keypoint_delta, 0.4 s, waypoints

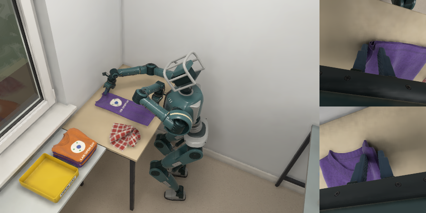R -316 1620 1770, -33 94 -2, 42 17 89, 22. L 90 1618 1614, -7 98 -17, -41 -18 -89, 22. Base. Camera 1649, 5 70 71, 100 -7 0

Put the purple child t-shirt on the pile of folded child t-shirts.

R501489502496499492504502508 L501490502496498491504502508 B500500500
